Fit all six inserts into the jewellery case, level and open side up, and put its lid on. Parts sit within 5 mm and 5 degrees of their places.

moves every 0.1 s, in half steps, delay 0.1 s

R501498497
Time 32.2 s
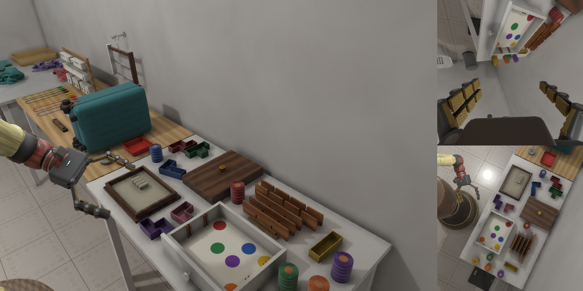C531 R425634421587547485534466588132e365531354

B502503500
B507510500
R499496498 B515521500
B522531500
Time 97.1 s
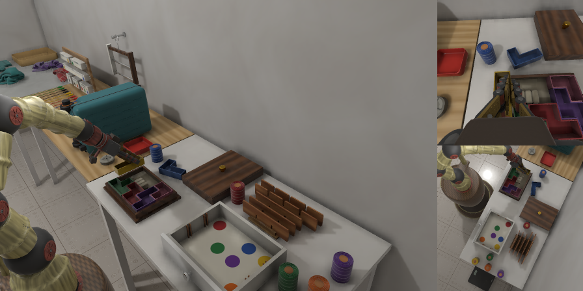C531 R397693546549578538563499422002e355580432

hold
hold
hold
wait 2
R503496497
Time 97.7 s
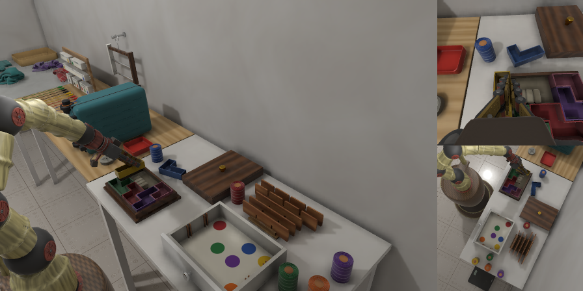C531 R397696545548579539563499423002e355581433

R505496496
hold
hold
hold
R501500497503498501500
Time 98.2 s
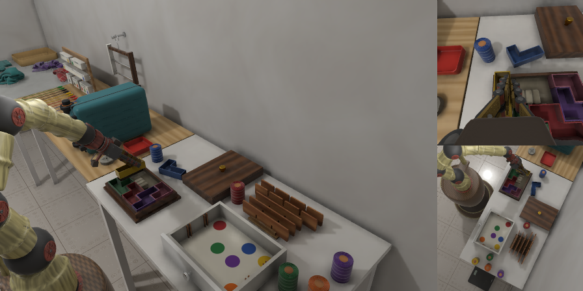C531 R397696545548579539563499423002e355581433

R501506497
R500510496503500501500
R500512496
R501514497
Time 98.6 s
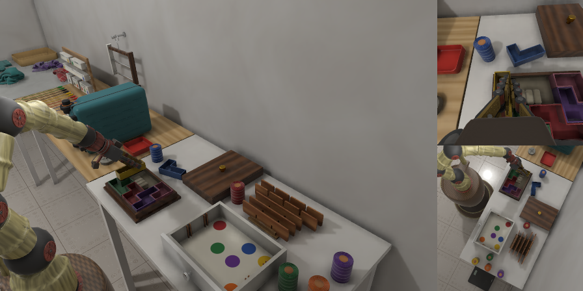C531 R397698545548578540564500423002e355582433

R501518497
R499522498
R499522498
R499518498
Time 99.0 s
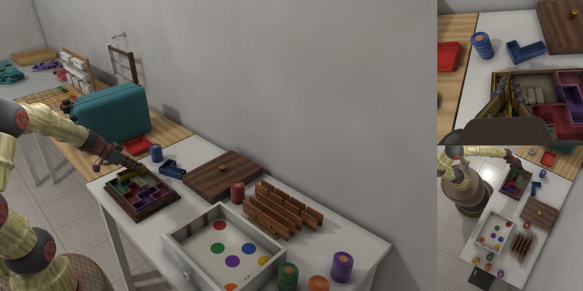C531 R397703545548578540564500423002e355584435

R499516498
R499510498
R499506498
hold
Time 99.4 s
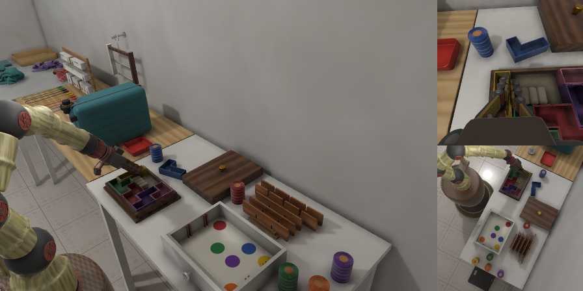C531 R397706545548578540564500423002e356586437

R501498497
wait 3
R499496498500500500510
R499496498500500500508
hold
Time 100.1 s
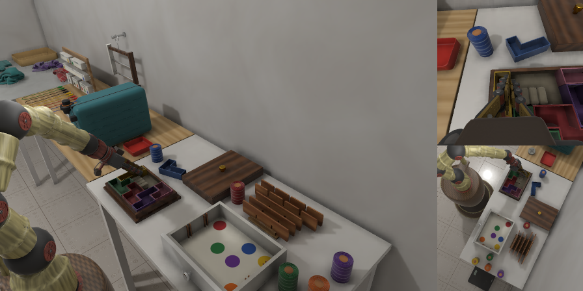C531 R397706545548578540564500423002e356586437

hold
hold
hold
R501484497
